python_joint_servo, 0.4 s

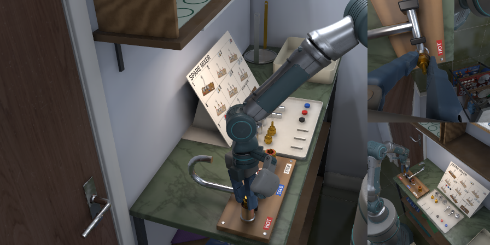R joints -57 25 110 9 50 -42, 265 418 86, -15 -1 -99, -99 -5 15, 24. Torso joints 142. Base. Camera -363 1015 924, 70 -45 -55, -58 -81 -8
arm.servo_j([-0.996, 0.432, 1.925, 0.156, 0.880, -0.735])
arm.gripper.move(0.024)
torso.move(0.142)
base.move(0.000, 0.000, 0.000)

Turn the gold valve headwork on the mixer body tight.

arm.servo_j([-0.985, 0.389, 1.997, 0.225, 0.727, 0.104])
arm.gripper.move(0.000)
